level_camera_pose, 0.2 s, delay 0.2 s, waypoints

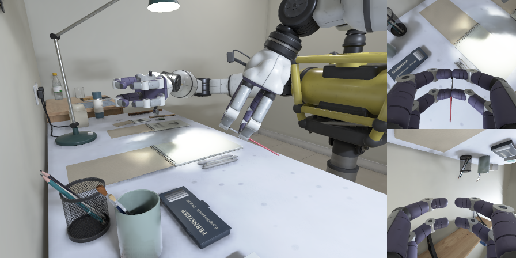R -216 97 712, -32 5 -95, 95 0 -32, 16, tips 29 -21 210, 29 21 210, -29 21 211, -29 -21 210. L 109 190 613, -43 89 12, 22 -3 97, 0, tips 30 12 209, 29 -10 210, -29 -11 210, -29 12 210. Camera 1082, 0 28 96, 100 1 0
R446524428468505405595500468016t500500500i500500500m500500500r500500500 L527548403457589512522497597000t500500500i500500500m500500500r500500500

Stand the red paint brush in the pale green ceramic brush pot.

L515535386435574519525497597001t500499499i500503498m500504498r500496498
